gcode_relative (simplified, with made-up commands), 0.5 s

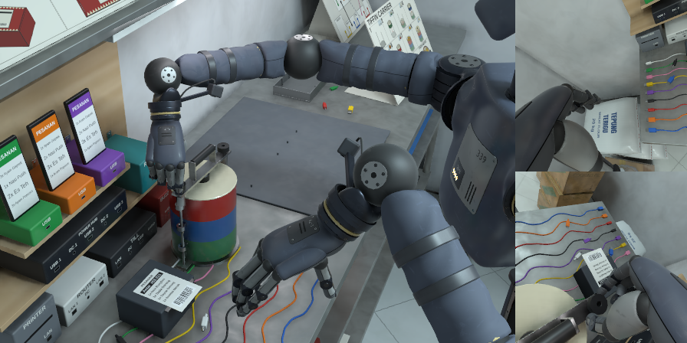R 633 -197 227, -3 -14 -99, 0 99 -14, 14, tips 15 27 125, 15 69 126, 6 43 74, -10 40 66, -21 39 59. L 475 270 374, 0 0 -100, -100 0 0, 96, tips 15 12 123, 21 -106 124, 4 -106 125, -13 -107 122, -28 -104 102. Base. Camera 575 861 973, -8 -82 -56, -100 9 2

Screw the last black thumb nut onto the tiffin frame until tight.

T1 G91 G1 X-0.4 Y-0.4 Z1.0 A0.7 B1.3 C7.4 S0.0
T1 M100 (thumb) 1.3 11.7 -3.8
T1 M100 (index) 2.0 -13.9 -3.9
T1 M100 (middle) 0.2 -0.4 -2.7
T1 M100 (ring) 0.1 -0.1 -2.2
T1 M100 (little) -0.3 -0.1 -3.0
